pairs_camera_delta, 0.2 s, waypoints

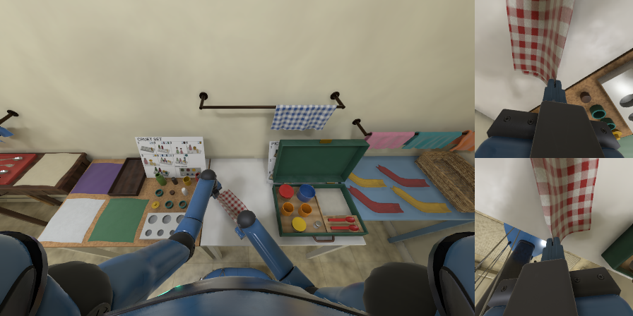R 40 381 812, 2 60 80, 76 -53 37, 2. L -134 226 940, 3 60 80, -76 53 -37, 2. Base. Head 0 50. Camera 961, 0 -62 -78

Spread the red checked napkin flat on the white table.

R: position x=+12 y=-20 z=-9 rotation rx=+0.4 ry=+0.7 rz=-0.6 grip=-2 | L: position x=+12 y=-22 z=-10 rotation rx=+0.9 ry=+0.6 rz=-0.5 grip=-2 | base forward=+0 left=+0 turn_left=+0.0 | head pan=-0.1 tilt=+0.0
